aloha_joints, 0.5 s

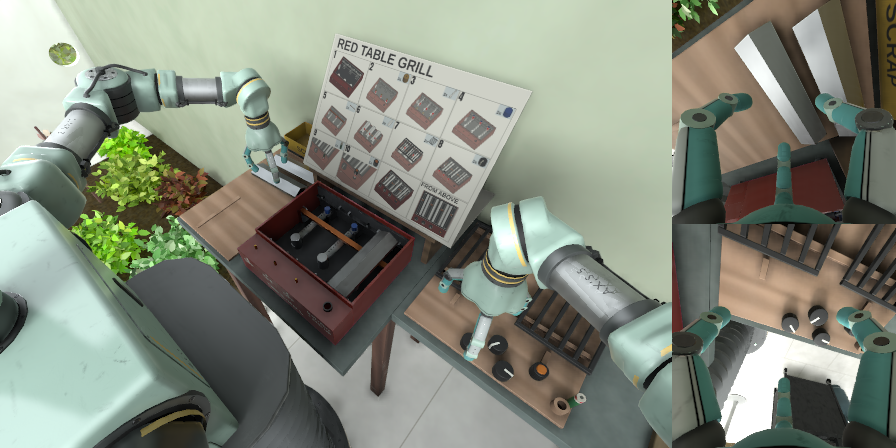R joints 103 49 -113 107 -112 89 -50, 479 -270 101, 0 0 -100, -18 -98 0, 127, tips 0 -72 146, 62 36 146, -62 36 147. L joints 91 52 -104 84 -116 92 8, 541 372 59, 1 0 -100, 100 6 1, 80, tips 0 48 147, 42 -24 147, -41 -24 147. Torso joints 397. Base. Camera 147 -286 676, 44 47 -77, 67 -74 -7
[1.583, 0.910, -1.807, 1.461, -2.018, 1.597, 0.135, 0.56, 0.000, 0.048, 0.147, 0.042, -0.024, 0.147, -0.041, -0.024, 0.147, 1.797, 0.858, -1.975, 1.867, -1.956, 1.553, -0.874, 0.90, 0.000, -0.072, 0.146, 0.062, 0.036, 0.146, -0.062, 0.036, 0.147, 0.397, 0.000, 0.000, 0.000]

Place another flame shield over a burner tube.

[1.535, 0.898, -1.801, 1.441, -2.021, 1.552, 0.150, 0.52, 0.000, 0.044, 0.147, 0.038, -0.022, 0.147, -0.037, -0.022, 0.147, 1.797, 0.858, -1.975, 1.867, -1.956, 1.553, -0.874, 0.90, 0.000, -0.072, 0.146, 0.062, 0.036, 0.146, -0.062, 0.036, 0.146, 0.397, 0.000, 0.000, 0.000]
